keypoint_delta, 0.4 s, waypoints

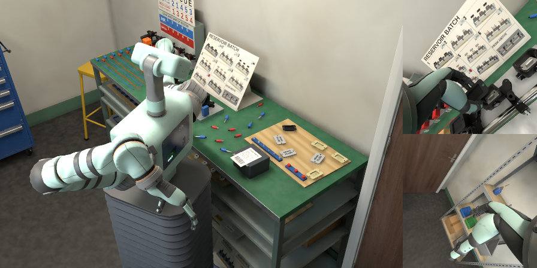R -93 781 704, 0 100 1, 89 0 -46, 81, tips 13 -10 103, 18 89 104, 3 90 105. L -142 1117 2020, 0 100 0, -78 0 -63, 36, tips 13 -15 105, 20 -63 105, 6 -63 105. Base. Camera 1284, -3 60 80, 100 4 0

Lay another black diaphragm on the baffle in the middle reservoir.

R497498505501501500501501500 L498503505505500501498500496t500499500i500500500m500501500 B499500500
